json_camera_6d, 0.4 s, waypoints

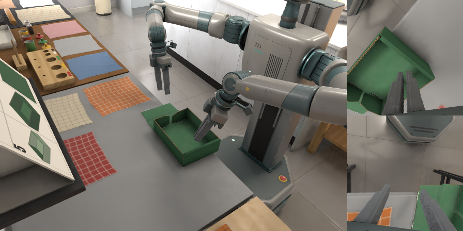R -48 -124 1279, 9 89 44, 51 34 -79, 65. L 89 77 972, -40 68 61, -12 62 -77, 6. Base. Camera 1549, 4 -77 -64
{"right": {"position": [-0.048, -0.124, 1.279], "rotation": [0.858, -0.296, 0.420, 0.506, 0.343, -0.791], "gripper": 0.065}, "left": {"position": [0.089, 0.077, 0.972], "rotation": [0.908, 0.382, 0.170, -0.118, 0.623, -0.773], "gripper": 0.006}, "base": [0.000, 0.000, 0.000]}

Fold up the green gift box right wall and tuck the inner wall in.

{"right": {"position": [-0.049, -0.123, 1.280], "rotation": [0.858, -0.296, 0.421, 0.506, 0.343, -0.791], "gripper": 0.065}, "left": {"position": [0.078, 0.073, 0.986], "rotation": [0.830, 0.557, -0.030, -0.417, 0.584, -0.697], "gripper": 0.008}, "base": [0.000, 0.000, 0.000]}
